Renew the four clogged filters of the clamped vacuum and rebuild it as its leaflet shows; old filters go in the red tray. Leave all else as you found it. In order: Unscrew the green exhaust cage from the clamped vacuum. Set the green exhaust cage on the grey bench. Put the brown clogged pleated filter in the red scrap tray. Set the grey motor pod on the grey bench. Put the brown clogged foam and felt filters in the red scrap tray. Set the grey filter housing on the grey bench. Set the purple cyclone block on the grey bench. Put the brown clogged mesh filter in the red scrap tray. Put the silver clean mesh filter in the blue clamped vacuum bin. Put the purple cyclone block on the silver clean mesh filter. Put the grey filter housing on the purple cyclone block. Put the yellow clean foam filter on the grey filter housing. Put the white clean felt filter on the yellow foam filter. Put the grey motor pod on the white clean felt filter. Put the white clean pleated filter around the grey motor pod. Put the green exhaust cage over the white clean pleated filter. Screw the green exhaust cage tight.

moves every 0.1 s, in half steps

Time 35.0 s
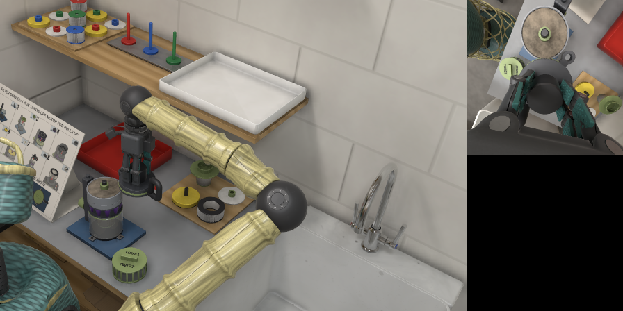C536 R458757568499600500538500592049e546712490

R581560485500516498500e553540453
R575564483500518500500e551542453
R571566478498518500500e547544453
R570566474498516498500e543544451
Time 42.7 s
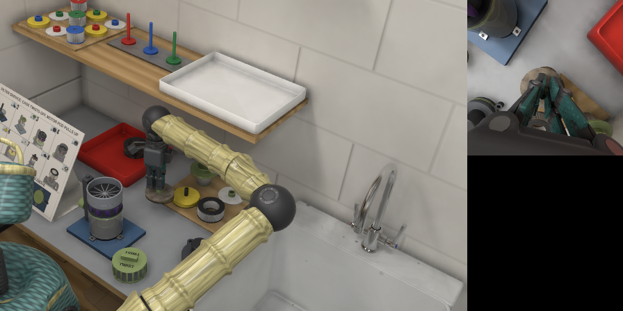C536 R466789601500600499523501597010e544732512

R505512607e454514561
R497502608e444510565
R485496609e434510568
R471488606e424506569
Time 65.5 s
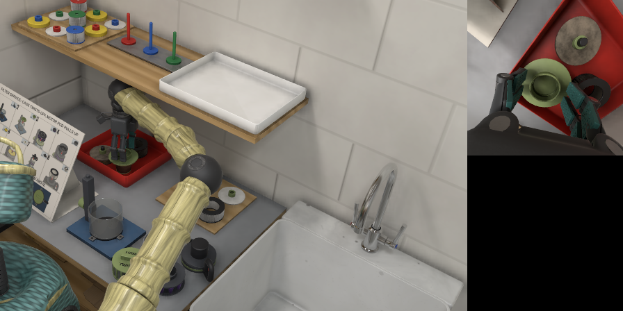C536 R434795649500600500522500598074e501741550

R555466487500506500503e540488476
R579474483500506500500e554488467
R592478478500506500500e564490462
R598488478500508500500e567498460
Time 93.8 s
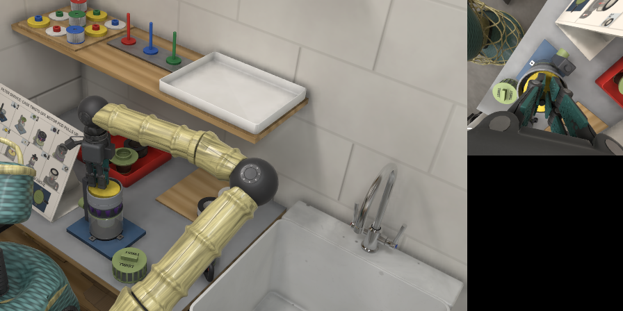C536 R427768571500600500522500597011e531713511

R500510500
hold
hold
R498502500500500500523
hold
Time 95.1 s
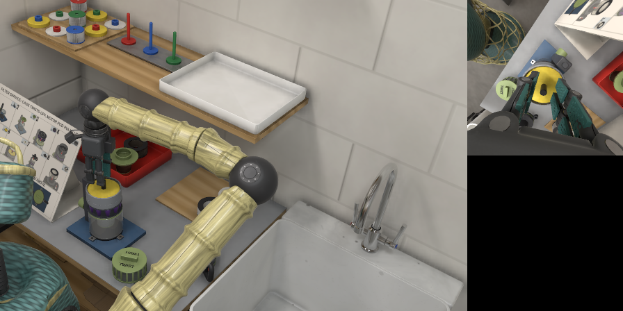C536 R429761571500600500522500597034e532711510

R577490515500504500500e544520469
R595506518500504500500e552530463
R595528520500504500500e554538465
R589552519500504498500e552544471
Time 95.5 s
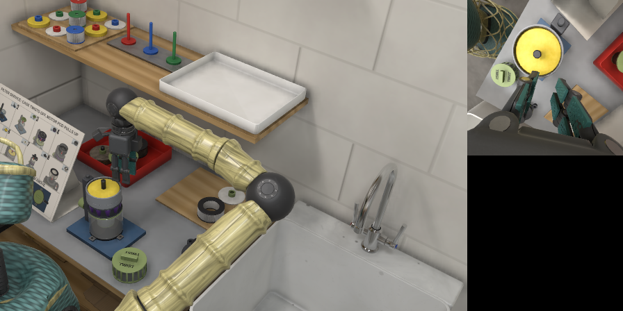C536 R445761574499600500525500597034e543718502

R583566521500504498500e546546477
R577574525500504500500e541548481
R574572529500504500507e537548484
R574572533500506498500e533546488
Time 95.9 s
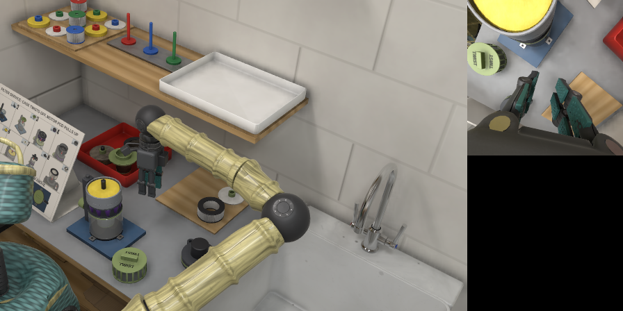C536 R466778580499600500529501596039e552728497

R576564541502504498506e527542492
R577554549502504500500e520538493
R581542555500504500504e514532499
R584528561500504498500e510526503
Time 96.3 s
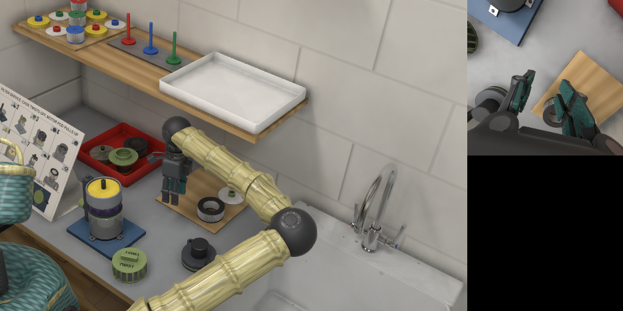C536 R481790589499600500532501595048e557737496

R586520563502504498504e506522506
R586518563502504498500e504520508
R584518563500506498507e499520514
R584520565e497520518
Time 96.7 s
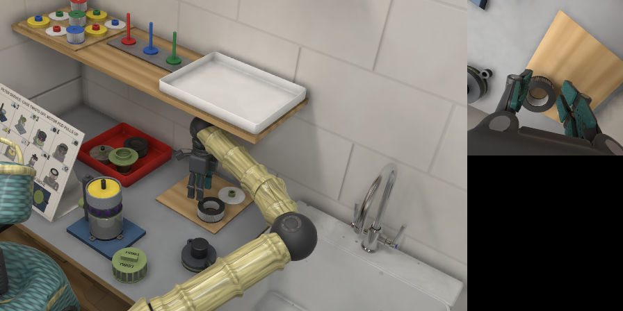C536 R503796604500600499535501594061e558742498

R584520563502504498500e497518516
R586520561502504500500e495518520
R581522559502504498500e493520522
R567528550502504498500
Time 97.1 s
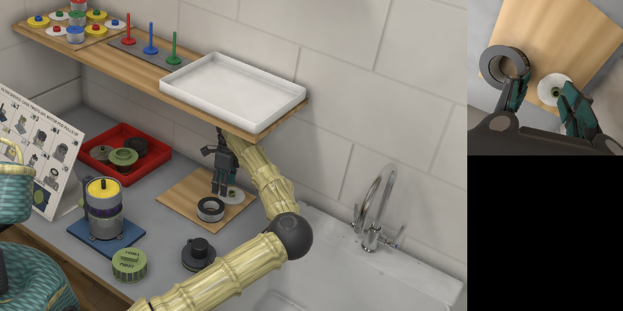C536 R523801618499600499538501592060e557747503

R542524535
R517514515
R500506504
hold
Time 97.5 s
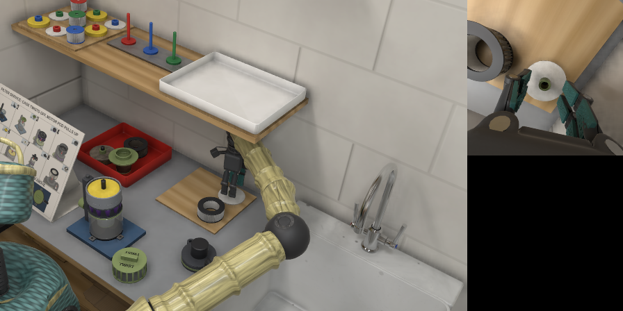C536 R529805622499600500539500592060e556749505

hold
hold
hold
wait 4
R500510498500500500484
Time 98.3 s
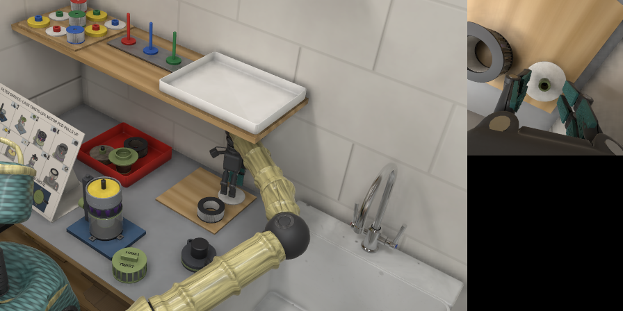C536 R528805622500600500539500592060e556749505

R500522498
R500526500
R500518500
R498508500
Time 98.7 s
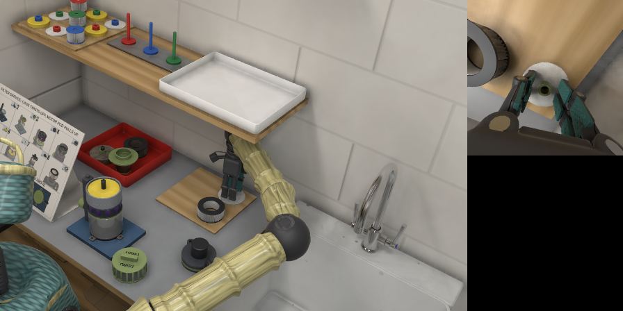C536 R528810622500600500539500592044e556750505

hold
hold
R500498500500500500475
hold
hold
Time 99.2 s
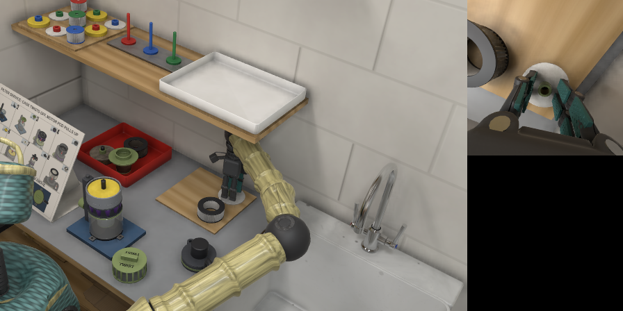C536 R528810622500600500539500592032e556750505

hold
R500500500500500500497
hold
R492488500e500500500
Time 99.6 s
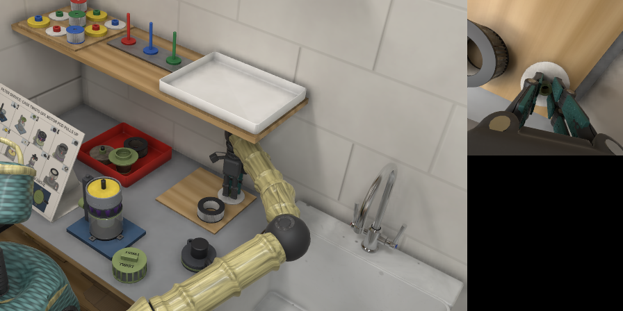C536 R528810622500600500539500592020e556750505

R480466499500500500496e496492504
R460448498500498500509e487476509
R434440494e483468509
R417446483500496498500e486470505
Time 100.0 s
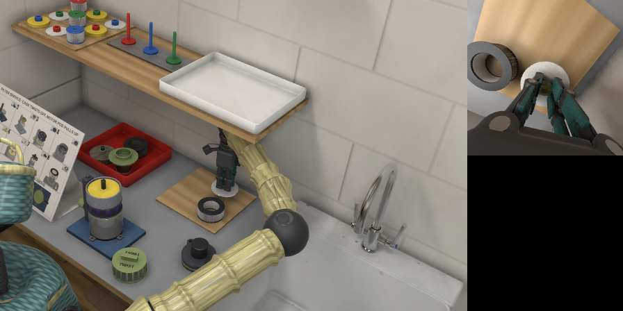C536 R520800621500600500538500592020e554746506

R412462465e492474498
R415476447498496502500e503480484
R418486433498494502500e509484477
R420490427e509486477
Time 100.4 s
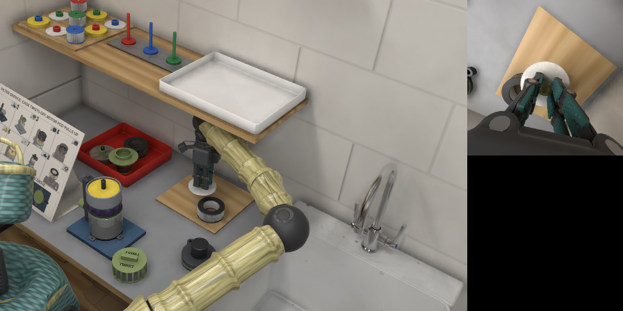C536 R501794611501600501535499594020e555741503

R420490427498496502500e507486478
R422488427498496502500e505484480
R424482427498496502500e503482482
R424474427498496502500e499478486
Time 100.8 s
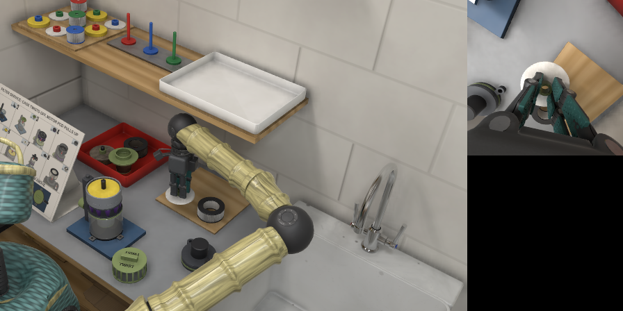C536 R486792597501600501532499595020e556737499

R426462431498496502500e495472490
R430448440498496500500e488466495
R433434450498496500500e480460499
R438422462498496502500e474456502
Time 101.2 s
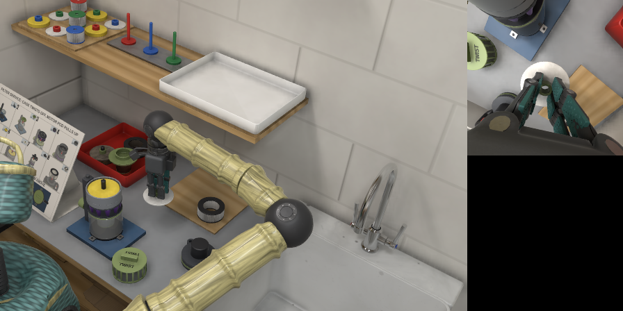C536 R468780581501600501529499596020e553729497

R443414474498496502500e472454504
R439416478498496500500e465452512
R429424478500496500500e459452518
R415442477500496500500e454454523
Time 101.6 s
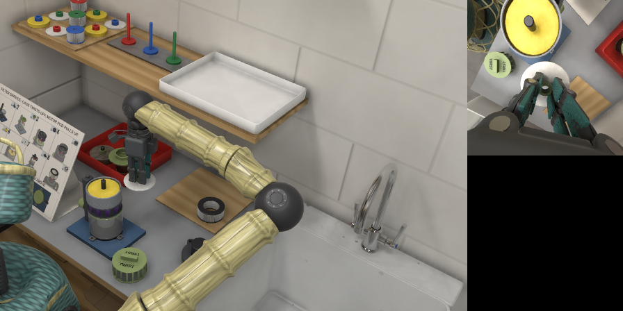C536 R454762576500600500526500597020e545719499

R405464474500496500500e450460529
R407484478500496502500e450468531
R419498481498496502500e456476529
R445506487e471488522
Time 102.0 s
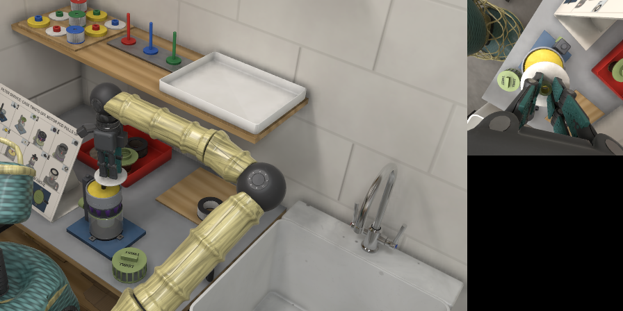C536 R436757571500600500523500597020e534711506

R474510492e489498511
R496508498e502504504
hold
hold
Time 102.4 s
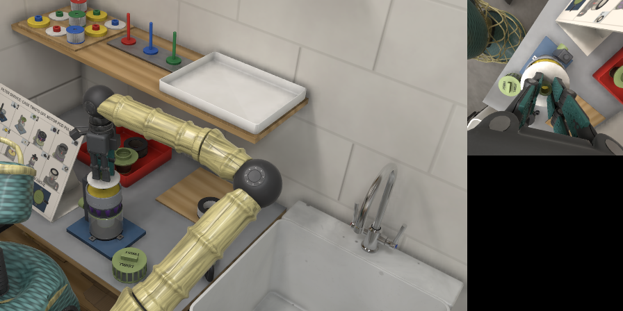C536 R431759570500600500523500597020e533711508

R498500500
hold
hold
R502512500
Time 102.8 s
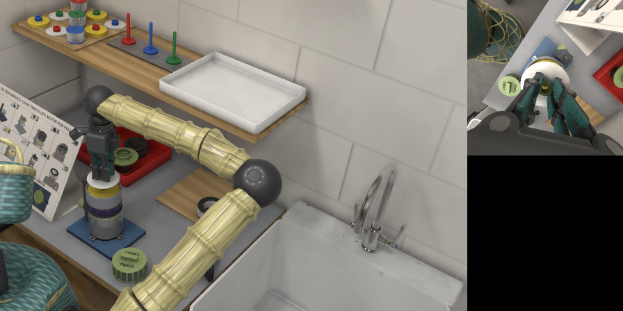C536 R431759570500600500523500597020e533711508

R502524500
R502532500
R500534500
R500530500e506514506
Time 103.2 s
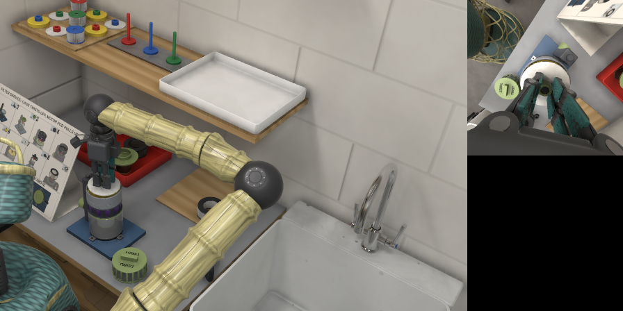C536 R431766570500600500523500597020e534713508

R500522500e506514506
R500512500e504508502
Re502502500
hold
hold
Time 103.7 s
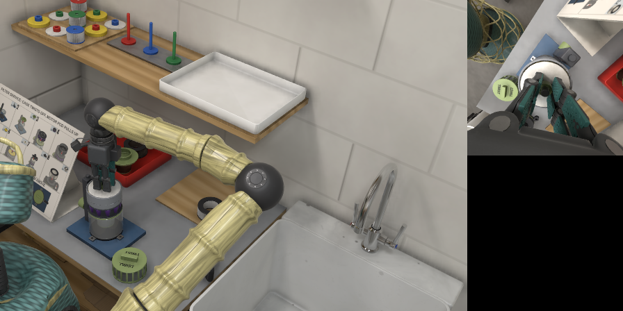C536 R432768570500600500523500597020e535715509

R500502500500500500524
hold
hold
hold
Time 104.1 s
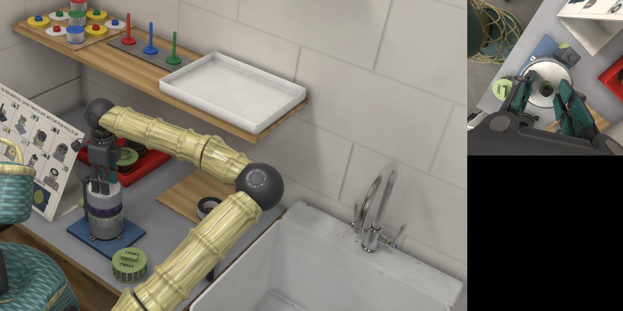C536 R432768570500600500523500597044e535715509

R498496500
R498482500
R502468498
R520466493502504500500e511492479
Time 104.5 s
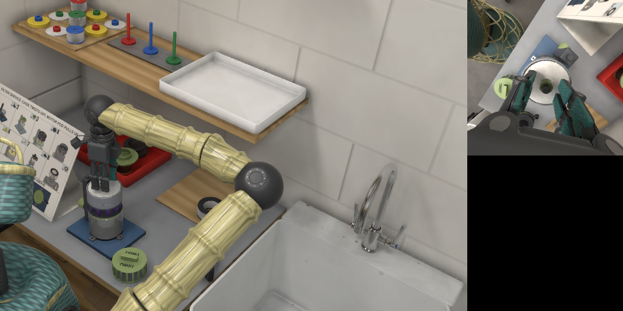C536 R432766570500600500523500597044e534713508

R545474489500510500500e528502466
R571490480500516500500e547510449
R588504473500518500500e560518436
R592522470500518500500e564528432
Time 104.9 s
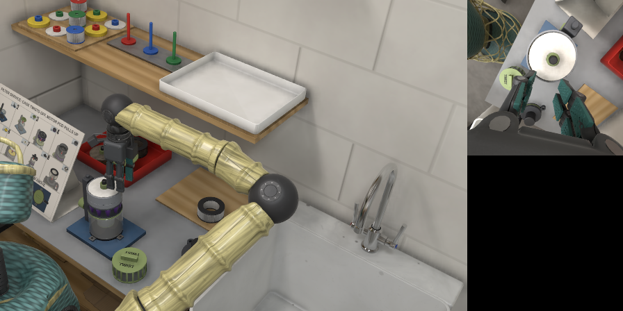C536 R446762566500600500533500594044e544715497

R590536469500520498508e562536432
R588546469498520498500e558540435
R586548469498520500513e556542433
R586548469500520500500e552542431
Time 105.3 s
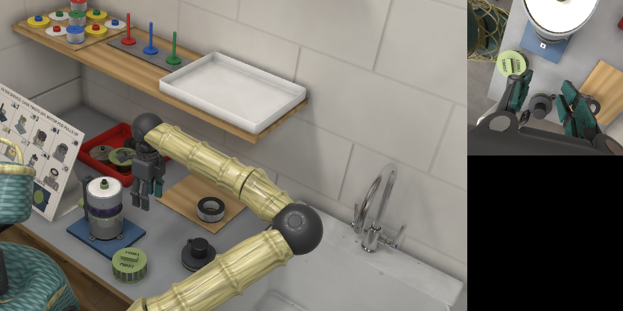C536 R466772559499600500547500588059e558724482

R586548471500520498507e548546431
R586548473500520498500e544548431
R588548475500520500509e540550430
R588548475498520500500e538550430
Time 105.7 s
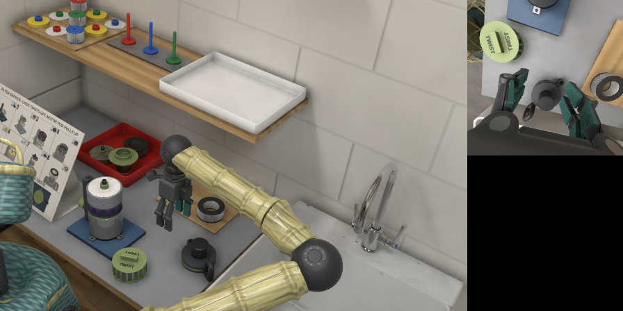C536 R486783553499600501560500580076e568735465

R584548475498518498500e532548434
R571548478500516498500e526544441
R555542483500514498500e519536455
R531530492500508498500
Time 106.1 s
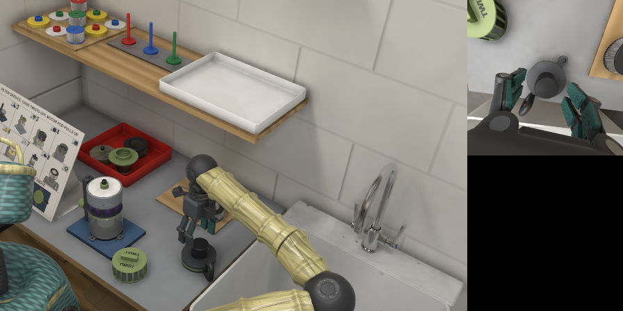C536 R502793548499600500570500571076e574745452

R508516498
hold
R498500502
hold
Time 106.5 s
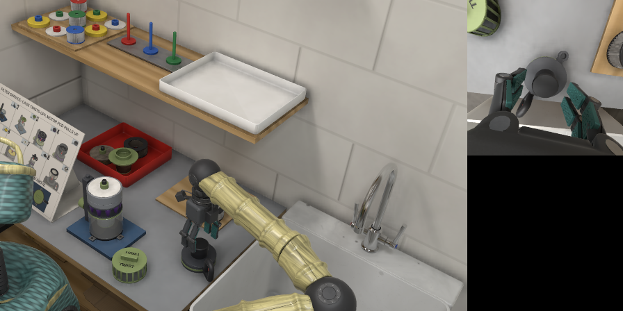C536 R504796548500600500571500571076e575746451

hold
R498514500500500500496
R500530500
R500536500
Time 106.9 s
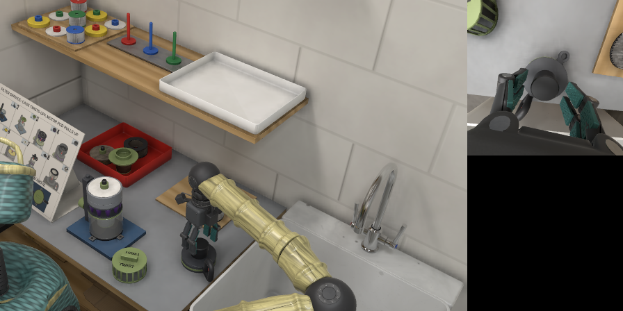C536 R504799548500600500571500570072e575747452

R498534500
R498530500
R500524500
R500512500
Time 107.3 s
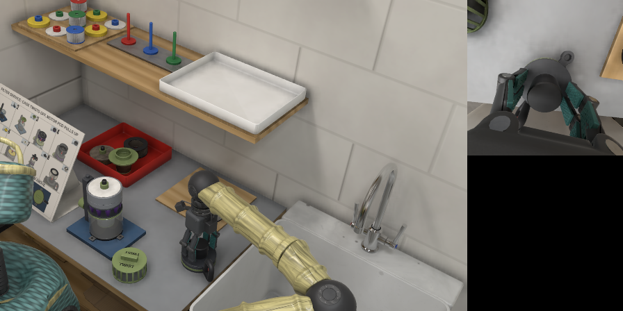C536 R504806548500600500571500570072e576749452

hold
hold
R498498500500500500468
hold
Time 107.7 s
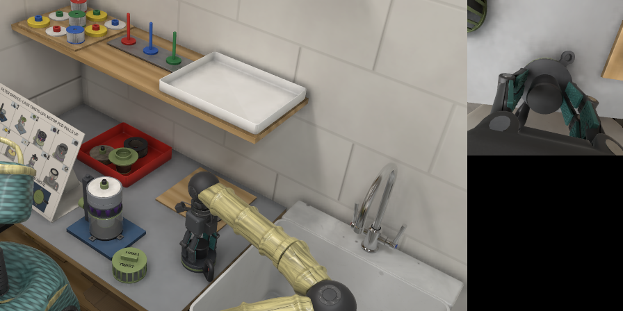C536 R504806548500600500571500570071e576749452

hold
hold
hold
hold
R496484502500498500500e500500504
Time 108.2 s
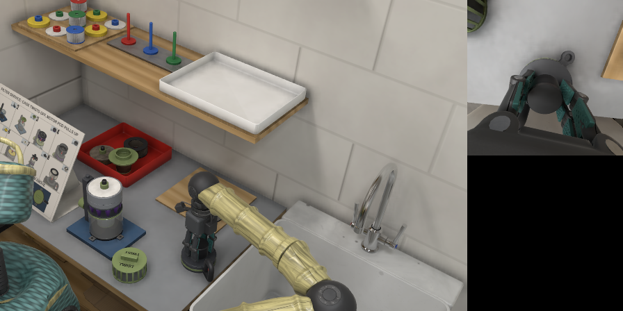C536 R503806548500600500571500570050e576749452

R492458504500494500500e496488508
R478430507500490500500e487466517
R459406512500486500500e480454533
R447400517498484498500e475446547
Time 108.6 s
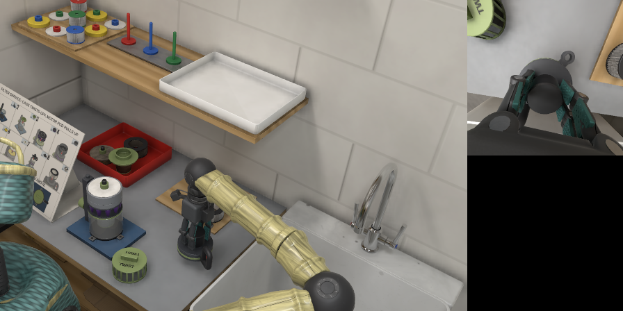C536 R500796549499600501567500574049e573744455

R441404518498482498500
R435410520500482500500
R429412522500482500500
R422420523500482500500e460448562
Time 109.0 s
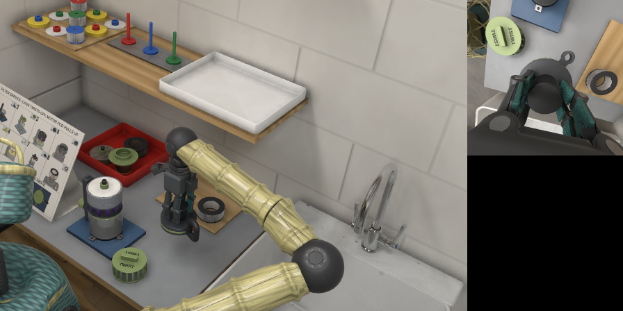C536 R485773553500600500555500584049e566730467

R416430525500484500500
R412438527500484500500
R408444528500482500500e444450569
R404448530500482500500e442456571
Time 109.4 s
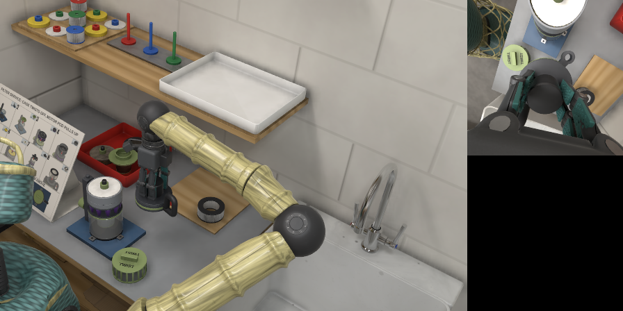C536 R468760559500600500545500589049e555718481

R404454530500482500500e436456570
R402460528500482500500e434460568
R398470528500484500500e432466570
R404486530500484500500
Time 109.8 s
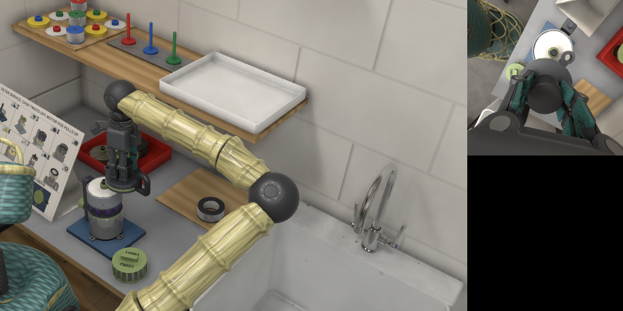C536 R446751565500600500532500595049e540710497

R418502525500486500500
R445510515500490502500
R480510507
R500506500e502508506
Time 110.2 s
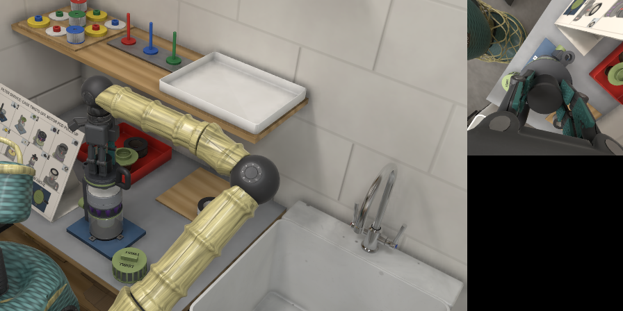C536 R431752570500600500523500597049e531707506

R502500498
hold
hold
R500498500500500498500
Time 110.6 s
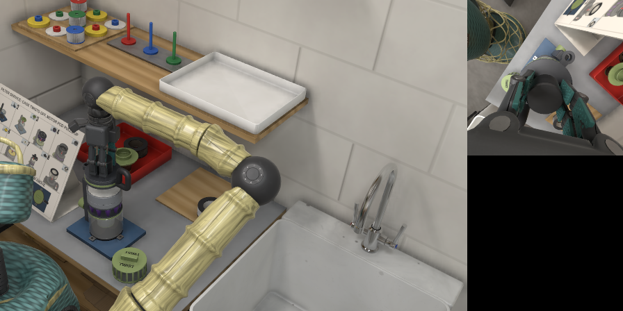C536 R431752570499600500523500597049e532708506

R502504500
R500514498
R502522498
R502526500
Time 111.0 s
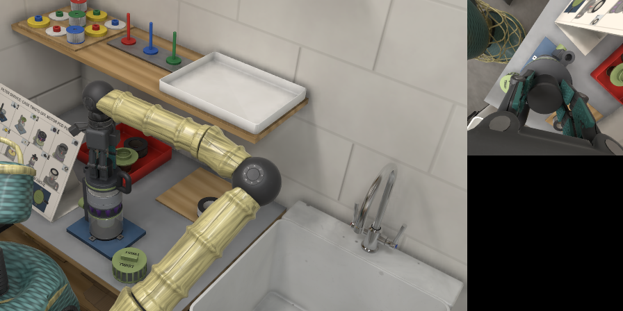C536 R431756570500600500523500597049e532709506

R500522500e506514506
R498518500
R500510500
R498506500
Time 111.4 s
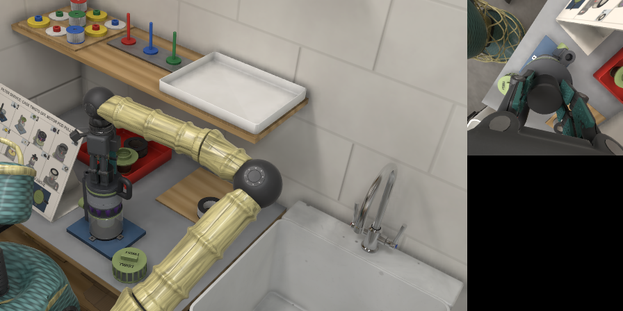C536 R432760570500600500523500597050e533711507

hold
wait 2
R500508500
R500516500
R500524500
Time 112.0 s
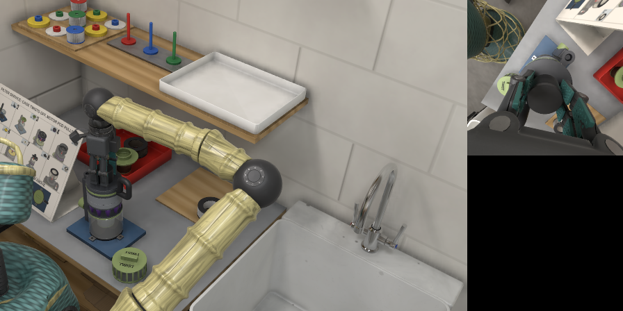C536 R431761570500600500523500597050e533711507

R500528500
R500528500
hold
hold
R500514500
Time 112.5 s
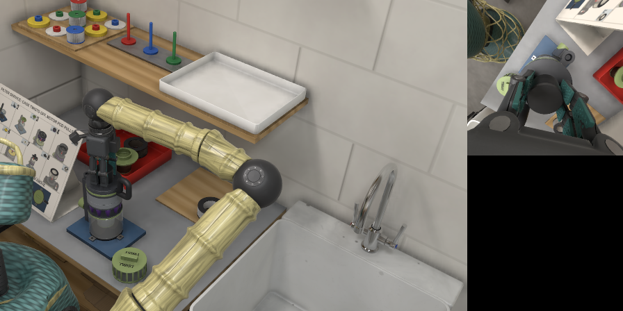C536 R431761570500600501523499597049e533710507

R500502500
R500494500
R500490500e504504502
R500488500e504504504
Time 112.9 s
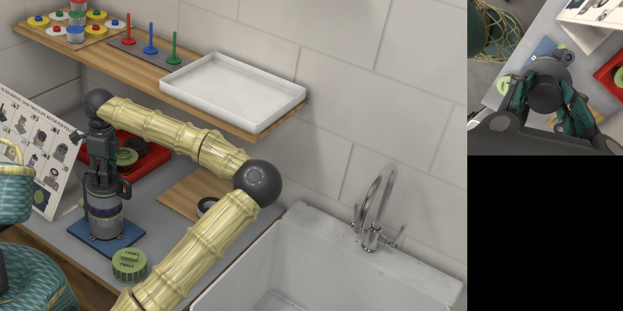C536 R431761570500600501523499597049e533711507

Re500498500
hold
hold
R500492500
R500498500498500500522
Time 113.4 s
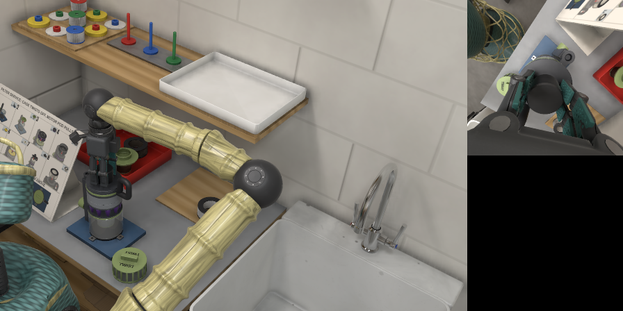C536 R431761570500600501523499597049e533711507

hold
R500500500
hold
R500500500
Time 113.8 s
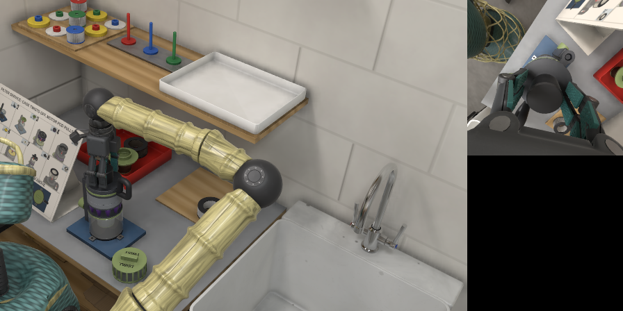C536 R432761570500600500523500597072e533711507

R500486500
R498472500
R498456500
R502448502e495486492
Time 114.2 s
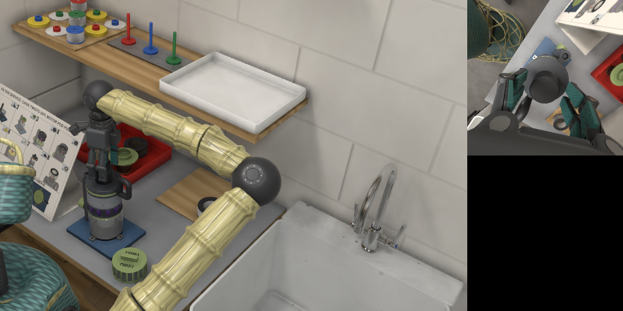C536 R432753570500600500523500597072e532708506

R519454513e504496494
R540468527e512506493
R560488538e523516489
R572504542e529524490
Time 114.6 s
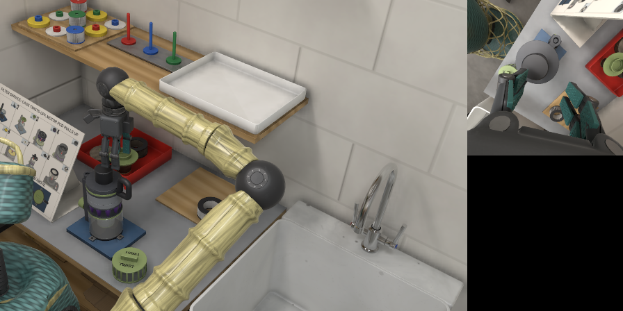C536 R442748576500600500523500597072e534709504

R572530536e537534488
R567556524e543542489
R563576514e545546485
R558586506500500500510e547548481
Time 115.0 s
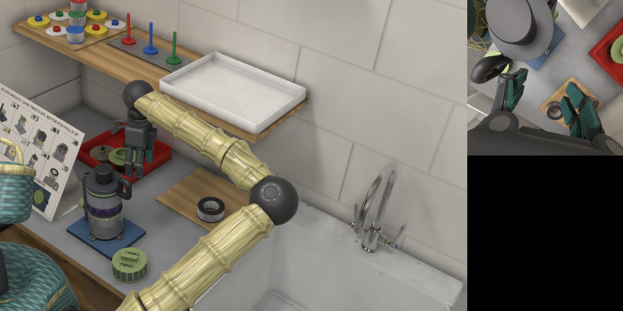C536 R455759581500600500523500597072e543718501

R554588499e545550481
R554590499500500500516e543550481
R558586504e541550479
R566578510502500500506e538548476
